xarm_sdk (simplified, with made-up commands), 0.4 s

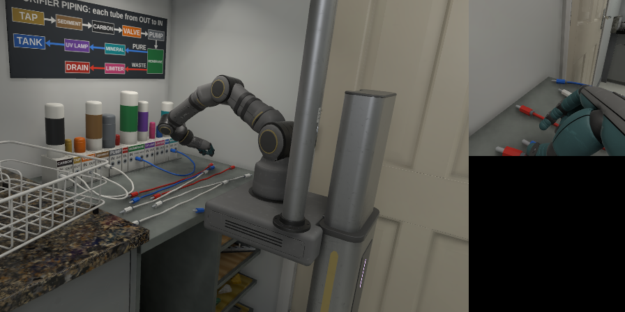R 481 -256 67, 13 -69 -71, -98 -19 0, 11, tips 12 23 105, 13 56 105, 5 36 62. Base. Camera -332 924 447, 49 -84 -26, -85 -52 9
arm.set_servo_cartesian([481.0, -255.7, 66.8, 179.8, -44.7, -79.1])
arm.set_gripper_position(112)
arm.move_thumb(12.3, 22.8, 104.5)
arm.move_index(13.2, 55.7, 105.0)
arm.move_middle(5.2, 36.3, 61.8)
base.move(0.0, 0.0, 0.0)

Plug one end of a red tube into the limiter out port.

arm.set_servo_cartesian([488.2, -288.5, 19.6, 179.9, -44.8, -75.8])
arm.set_gripper_position(109)
arm.move_thumb(12.6, 23.6, 104.4)
arm.move_index(13.1, 55.4, 105.0)
arm.move_middle(5.2, 36.4, 62.0)
base.move(0.2, 0.1, 0.0)
